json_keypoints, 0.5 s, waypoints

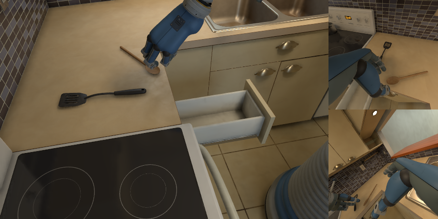R 729 -141 1151, 28 88 -38, 96 -24 15, 154, tips 26 -17 196, 37 167 199, 7 168 200, -22 168 194. L 853 278 1031, 40 -29 -87, -22 -95 21, 65, tips 26 -29 198, 42 -120 200, 11 -120 199, -19 -65 107. Camera 360 913 1535, 44 -55 -71, -82 -58 -5
{"right": {"points": [695.4, -246.7, 1197.0, 646.2, -120.0, 1138.1, 812.6, -162.3, 1164.0], "thumb": [26.3, -17.3, 196.4], "index": [37.1, 167.0, 198.5], "middle": [7.0, 167.8, 199.6], "ring": [-22.1, 168.4, 193.7]}, "left": {"points": [804.7, 312.3, 1135.6, 843.5, 237.3, 1040.3, 862.4, 318.2, 1022.3], "thumb": [26.0, -29.1, 197.6], "index": [41.6, -120.0, 199.5], "middle": [10.7, -120.3, 199.0], "ring": [-18.6, -64.7, 106.5]}}

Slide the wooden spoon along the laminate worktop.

{"right": {"points": [696.5, -246.2, 1196.4, 647.0, -119.7, 1137.5, 813.4, -161.6, 1163.5]}, "left": {"points": [847.3, 287.5, 1132.6, 885.5, 215.6, 1034.7, 901.0, 297.7, 1017.6], "thumb": [26.1, -28.9, 197.7], "index": [41.5, -120.1, 199.2], "middle": [10.7, -120.5, 199.0], "ring": [-18.6, -64.2, 106.1]}}
